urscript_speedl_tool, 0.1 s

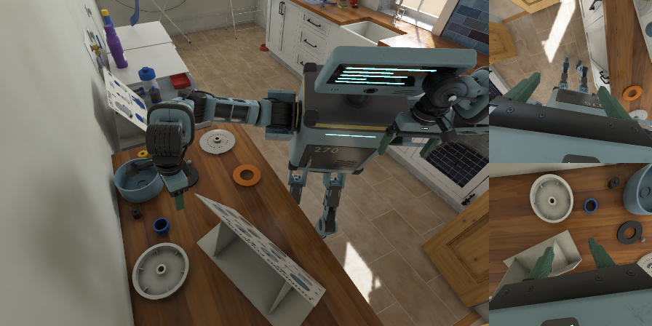R -201 581 411, -11 99 -3, -54 -4 84, 66. L 459 523 525, 0 100 0, -100 0 9, 110. Base. Camera 868, -1 73 68, 100 1 0

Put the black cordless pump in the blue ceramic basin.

speedl(in_tool([0.105, 0.147, 0.153, -0.05, 0.07, 0.62]), a=5) # right
rq_move(101) # right
speedl(in_tool([0.000, 0.000, 0.000, 0.00, 0.00, 0.00]), a=5) # left
rq_move(0) # left
set_base([0.000, 0.000, 0.00])
